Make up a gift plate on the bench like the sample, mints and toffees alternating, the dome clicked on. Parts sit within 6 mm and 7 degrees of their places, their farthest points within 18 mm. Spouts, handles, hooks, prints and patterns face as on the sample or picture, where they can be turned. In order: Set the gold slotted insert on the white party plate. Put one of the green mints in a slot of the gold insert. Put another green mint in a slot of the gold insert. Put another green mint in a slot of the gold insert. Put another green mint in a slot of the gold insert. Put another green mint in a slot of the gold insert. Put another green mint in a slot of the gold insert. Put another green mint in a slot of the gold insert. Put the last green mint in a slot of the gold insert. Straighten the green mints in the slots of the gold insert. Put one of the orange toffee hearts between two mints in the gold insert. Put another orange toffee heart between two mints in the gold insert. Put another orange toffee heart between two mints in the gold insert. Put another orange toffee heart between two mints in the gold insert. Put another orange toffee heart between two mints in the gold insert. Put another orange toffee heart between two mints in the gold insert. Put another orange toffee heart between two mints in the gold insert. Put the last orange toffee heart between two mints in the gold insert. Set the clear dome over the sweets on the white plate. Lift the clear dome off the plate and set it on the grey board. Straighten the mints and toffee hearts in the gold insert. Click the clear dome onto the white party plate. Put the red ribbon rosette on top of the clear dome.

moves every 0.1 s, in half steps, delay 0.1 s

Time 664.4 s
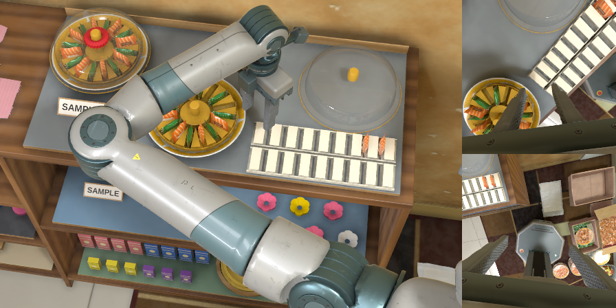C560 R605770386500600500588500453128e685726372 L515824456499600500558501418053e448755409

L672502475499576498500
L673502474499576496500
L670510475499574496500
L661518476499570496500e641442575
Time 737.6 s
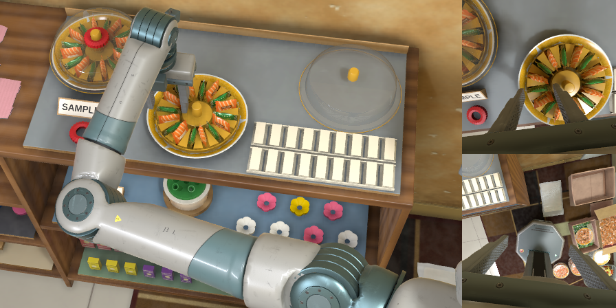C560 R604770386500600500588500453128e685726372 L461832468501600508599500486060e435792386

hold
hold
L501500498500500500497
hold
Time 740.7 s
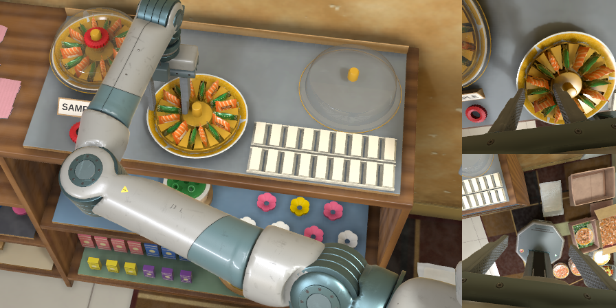C560 R605770386500600500588500453128e685726372 L461834469499600490599500486059e438781394

L501452496502496501497
L500442485506478500500
L501454473510458499497
L500478465515442500500
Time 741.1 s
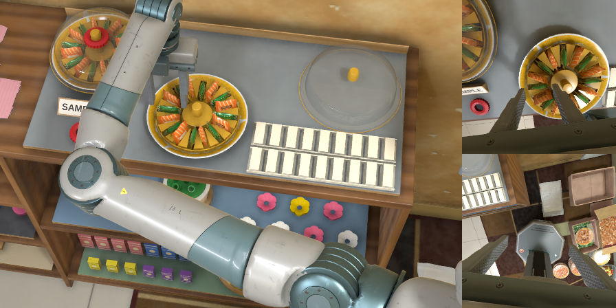C560 R605770386500600500588500453128e685726372 L461826467499600493600500495053e437783393

L500496465515438500500e487544462
L501504473511454501500e490526472
hold
hold
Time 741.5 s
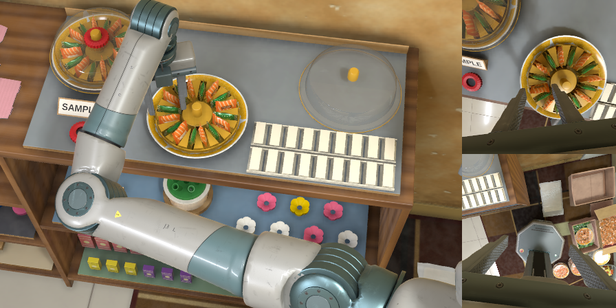C560 R604770386500600500588500453128e685726372 L461826463500600500597500524053e436790387

L501500498500498500500
hold
hold
L503514495509500502500e496510487
L502526493518498503500e488516466
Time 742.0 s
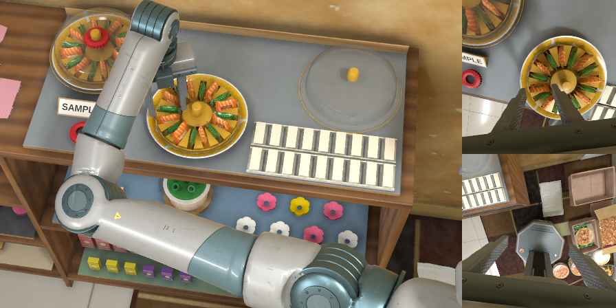C560 R605770386500600500588500453128e685726372 L461826463500600500597500525053e435790387

L502532493518498503500e488516464
L500526494e494512479
L501516498
hold
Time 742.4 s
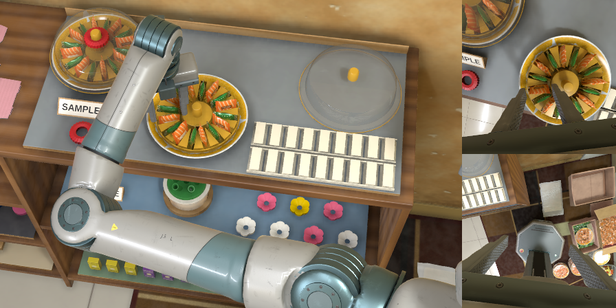C560 R604770386500600500588500453128e685726372 L461830462498600508597500525053e434793382

hold
L499500498501500502497
hold
hold
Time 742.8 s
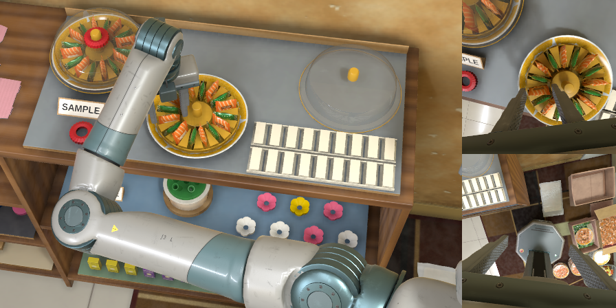C560 R605770386500600500588500453128e685726372 L461831462498600509597500525053e434793382

L501500498500500500497
hold
L501500498500500500497
hold
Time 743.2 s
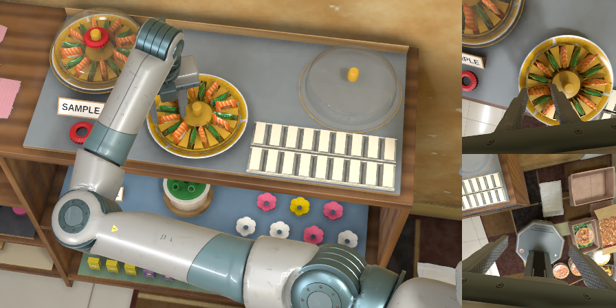C560 R605770386500600500588500453128e685726372 L461831462497600508597500525044e434793382

L501500498500500500497
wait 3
L499494498
L499490498
L499486498491500498500
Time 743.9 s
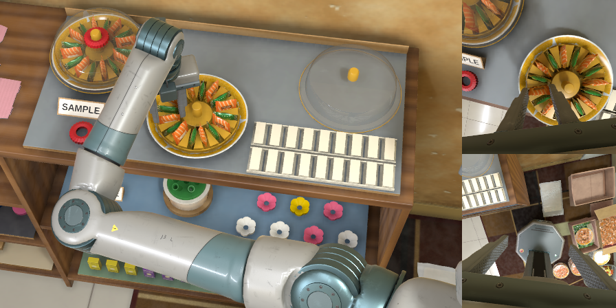C560 R605770386500600500588500453128e685726372 L461831462497600508597500525044e434793382

L500488500482500495500
L499490502473500493500
L497496503473500493500
L498502501480500495500
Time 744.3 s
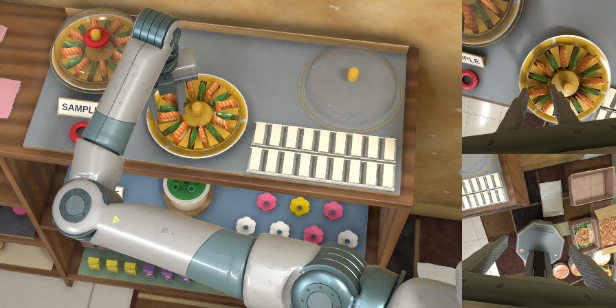C560 R605770386500600500588500453128e685726372 L461829463500600500597500525044e435789386

L499508498
L501512498
L499512496
L499510496
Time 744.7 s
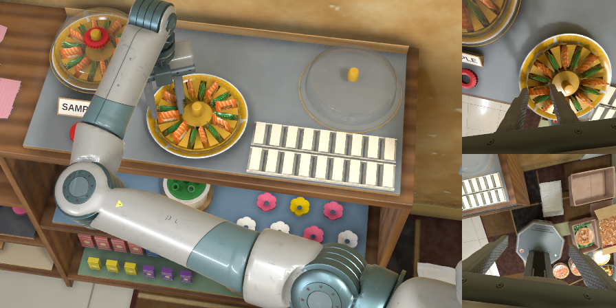C560 R605770386500600500588500453128e685726372 L461830463502600491597500525044e436785390

hold
hold
L501502498500500500509
hold
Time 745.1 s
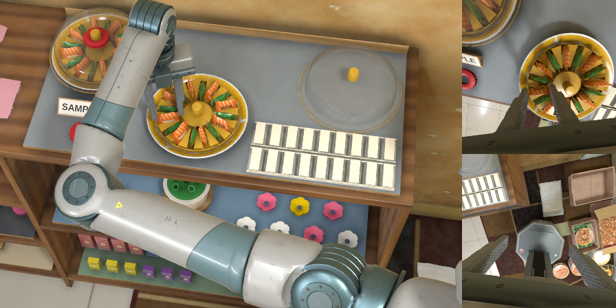C560 R605770386500600500588500453128e685726372 L461831463502600491597500525044e436785389

L501500498
hold
hold
hold
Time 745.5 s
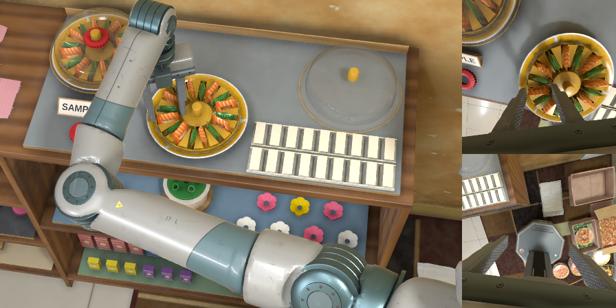C560 R605770386500600500588500453128e685726372 L461831463502600491597500525053e436785389

L501484498
L501468496502498499507
L507462488505478503500
L512470476509458504500
L517486466512440505500
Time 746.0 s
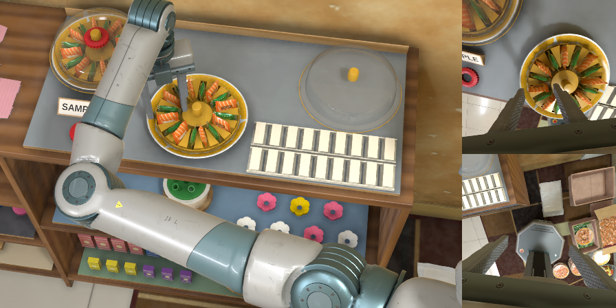C560 R605770386500600500588500453128e685726372 L461827462502600493595500531060e436786389

L517498464512438505500e488526466
L511504472509454504500e491512475
hold
hold
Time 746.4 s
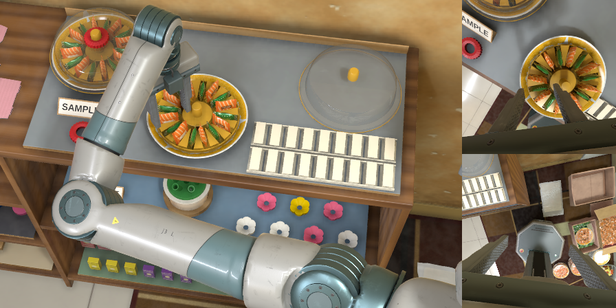C560 R605770386500600500588500453128e685726372 L463826458500600499582500557060e434790384

L503500497
L501500498500500500500
hold
L501514498505500505500
L503536497513500511500
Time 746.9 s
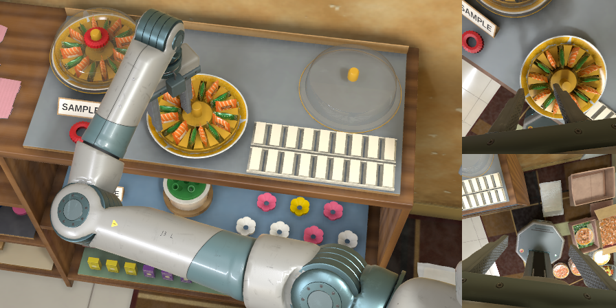C560 R605770386500600500588500453128e685726372 L464826457500600500580500560060e434790383

L505550495516500512500
L505546495
L503528497
L501514498
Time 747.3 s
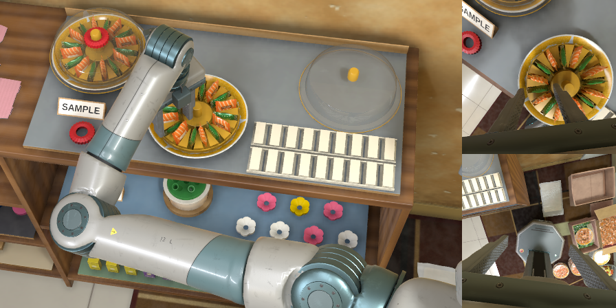C560 R605770386500600500588500453128e685726372 L464833457494600507580500560060e433795379

hold
hold
L499500498500500500497
hold
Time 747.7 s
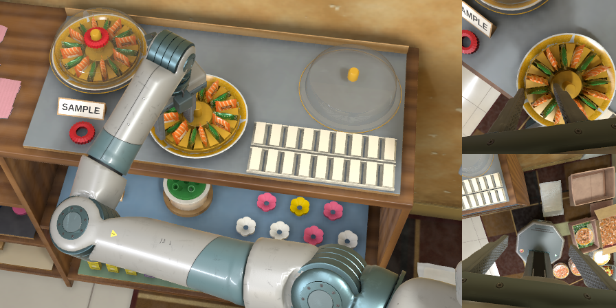C560 R605770386500600500588500453128e685726372 L464834457494600507580500560060e433795379

L501500498500500500497
L501500498
L501500498501500502497
hold
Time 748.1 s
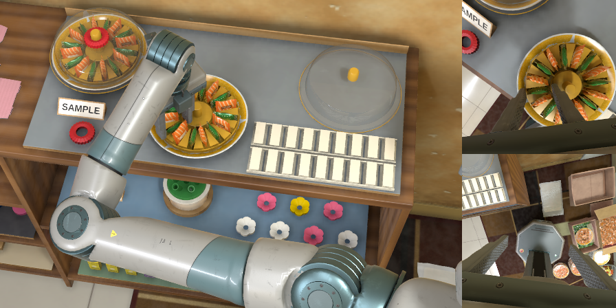C560 R605770386500600500588500453128e685726372 L464834457494600507580500560051e433795379

L501500498500500500497
hold
L499498498
L499494498
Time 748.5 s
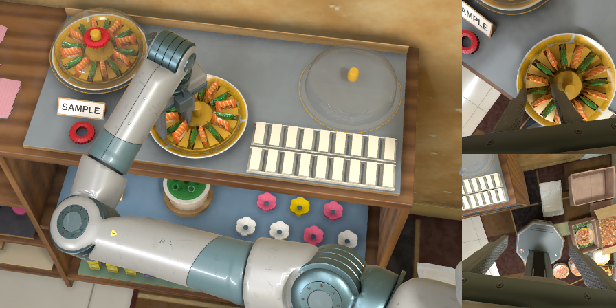C560 R605770386500600500588500453128e685726372 L464834457494600507580500560050e433795379

L499488498497500497500
L499486498489500491500
L500488500481500485500
L500494500476500482500
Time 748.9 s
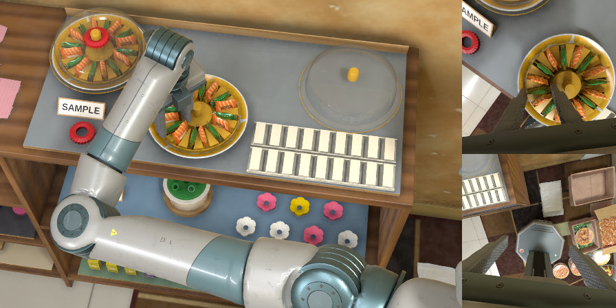C560 R605770386500600500588500453128e685726372 L464832457497600504580500560050e434793381

L500500500479500485500
L499504498487500491500
L499510498
L501512496
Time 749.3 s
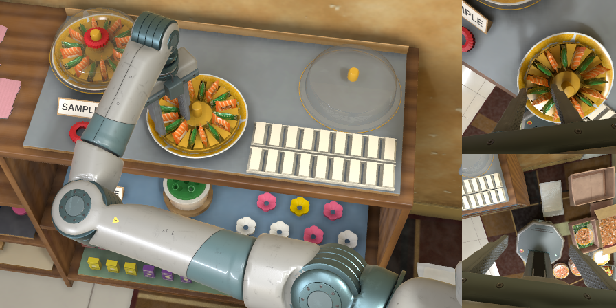C560 R605770386500600500588500453128e685726372 L464832458505600493580500560050e435790385

L501512498
hold
L499504498
hold
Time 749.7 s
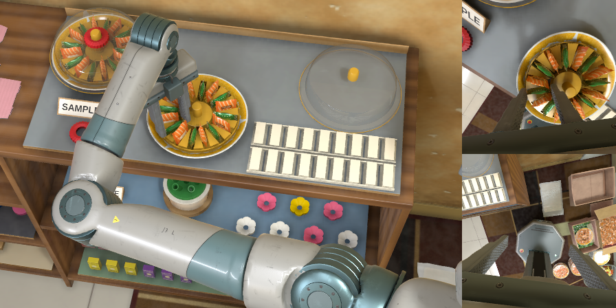C560 R605770386500600500588500453128e685726372 L464834458506600493580500560050e434790384

L499500498500500500509
hold
L501500498
hold
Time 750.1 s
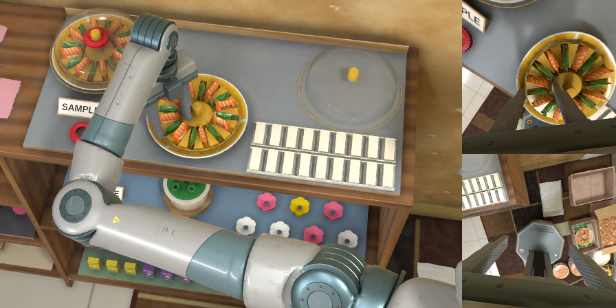C560 R605770386500600500588500453128e685726372 L464834458506600493580500560059e435790384

hold
hold
L501476498
L501452496500496500497
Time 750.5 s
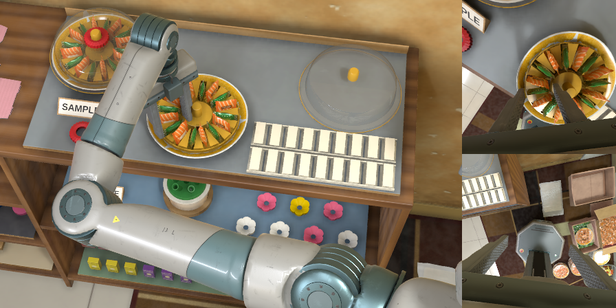C560 R605770386500600500588500453128e685726372 L464834458506600493580500560059e434790384

L509444489503478503500
L517456481507458509497e497494497
L524478475510442512500
L524494473510438512500
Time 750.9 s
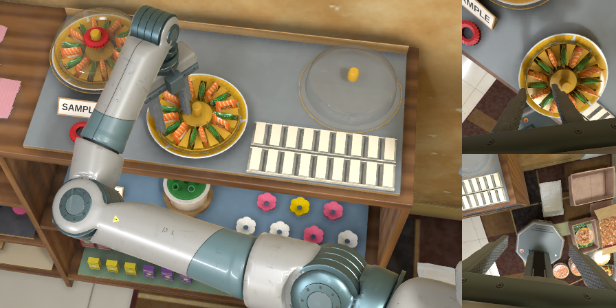C560 R605770386500600500588500453128e685726372 L465827457505600495574500568053e435790385

L517502481508454508500
L511504489505474503500
hold
hold
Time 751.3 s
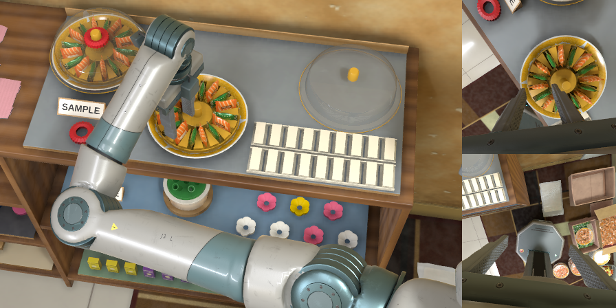C560 R605770386500600500588500453128e685726372 L468826453500600500551500586053e434792382

hold
hold
L499514498494500493500
L498526499490500488500
L498532499492500488500
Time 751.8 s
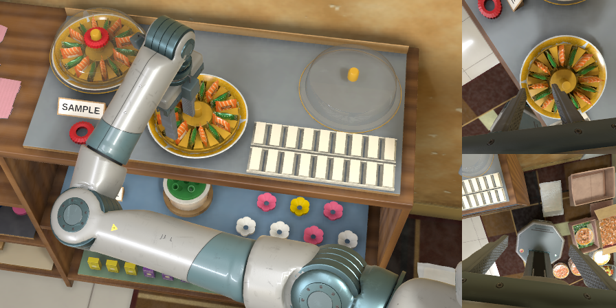C560 R605770386500600500588500453128e685726372 L468827453502600499551500586053e434792382

L499526498
L501516498499500496500
hold
hold
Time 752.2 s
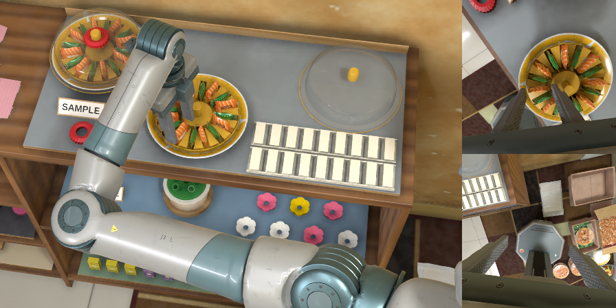C560 R604770386500600500588500453128e685726372 L468831453506600496551500586053e434793382

L501500498500500500497
hold
L499500498500500500497
hold
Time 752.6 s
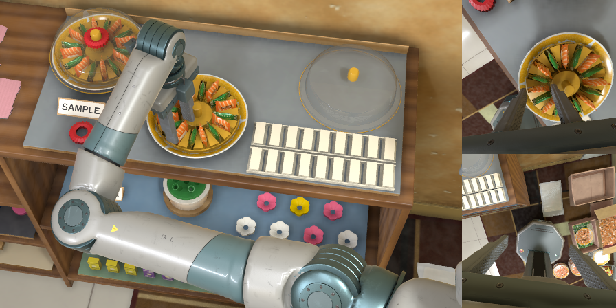C560 R605770386500600500588500453128e685726372 L468831453507600496551500586047e434793382

L499500498500500500497
L501500498
L501500498500500500497
hold
hold
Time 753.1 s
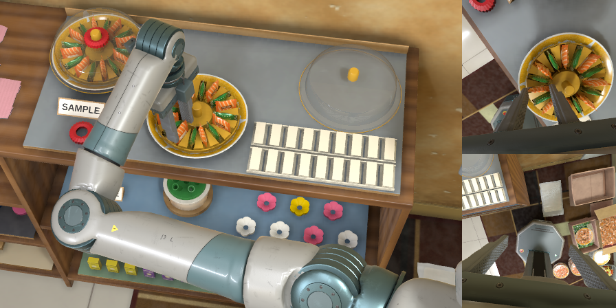C560 R605770386500600500588500453128e685726372 L468831454507600495551501586044e434793382

L501496498
L501490496502500501500
L501488496507500509500
L503488495510500514500
L503492495512500520500
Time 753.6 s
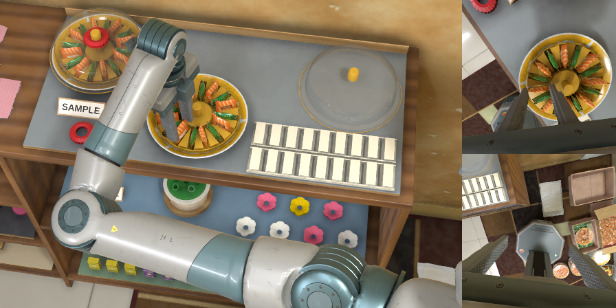C560 R605770386500600500588500453128e685726372 L468830453503600498551500586044e434793382

L505496495512500521500
L503502495509500516500
L501508496
L499512496
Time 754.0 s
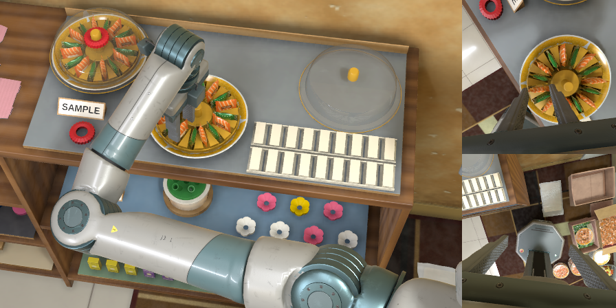C560 R605770386500600500588500453128e685726372 L468829453493600503551500586044e434793381

L499512498
L501510498
hold
hold
